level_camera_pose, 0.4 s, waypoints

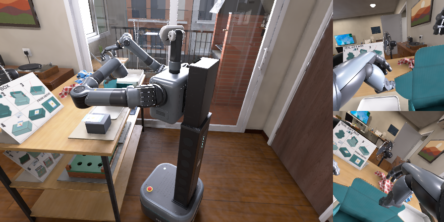R -435 369 1324, -26 96 -8, -97 -26 4, 62, tips 17 7 124, 27 86 125, 6 86 125, -16 86 121. L -437 469 1143, -35 79 50, 94 32 16, 30, tips 17 -24 123, 26 -70 125, 6 -70 124, -15 -70 121. Base. Camera 679, 2 52 85, 100 -4 0
R391592581474596492403474504062t500500500i500500500m500500500r500500500 L391617536465579550594532516030t500500500i500500500m500500500r500500500 B500500500

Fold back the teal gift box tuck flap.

R391594581474596492403474504051t500506500i500495500m500495500r500495500 Li500501500
